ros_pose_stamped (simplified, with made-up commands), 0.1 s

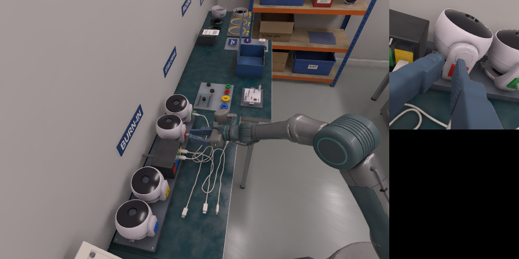R 772 -311 98, 95 8 -31, 9 -100 1, 16. Base. Camera 463 276 866, 30 -59 -75, -92 -39 -6
pose: {position: {x: 0.7721, y: -0.3112, z: 0.0980}, orientation: {x: -0.808, y: -0.040, z: -0.588, w: 0.020}}
gripper: {position: 0.0156}
base: {forward: 0.0000, left: 0.0000, turn_left: 0.000}

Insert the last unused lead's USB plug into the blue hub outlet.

pose: {position: {x: 0.7430, y: -0.2643, z: 0.1019}, orientation: {x: -0.798, y: -0.122, z: -0.586, w: 0.070}}
gripper: {position: 0.0336}
base: {forward: 0.0001, left: 0.0000, turn_left: 0.000}
